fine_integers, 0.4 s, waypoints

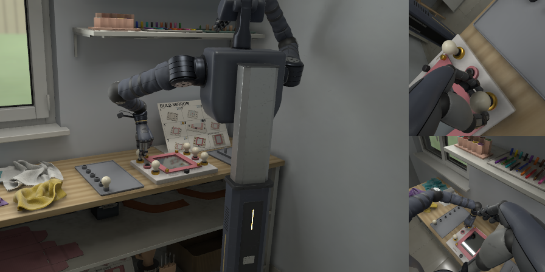R 288 -29 1459, -33 38 -87, 76 65 0, 96, tips 15 -12 123, 21 106 124, 4 106 125, -13 107 122, -28 104 102. L 496 314 841, 24 4 -97, 95 18 24, 32, tips 15 -23 125, 24 -70 125, 6 -69 125, -10 -43 56, -22 -42 51. Base. Camera -1414 618 1503, 91 -30 -28, -30 -95 5
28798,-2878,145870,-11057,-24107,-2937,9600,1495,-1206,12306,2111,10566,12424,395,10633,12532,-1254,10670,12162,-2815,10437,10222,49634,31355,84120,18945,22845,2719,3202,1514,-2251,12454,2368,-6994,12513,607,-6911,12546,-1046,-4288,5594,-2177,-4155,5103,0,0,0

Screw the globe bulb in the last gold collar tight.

28762,-2851,145877,-11057,-24110,-2938,9600,1492,-1200,12307,2112,10562,12425,393,10631,12533,-1256,10666,12164,-2816,10434,10224,49629,31392,84023,13510,26920,3242,4093,1508,-1765,12477,2371,-7500,12532,605,-7449,12565,-1062,-4258,5595,-2102,-4069,5170,-3,1,2
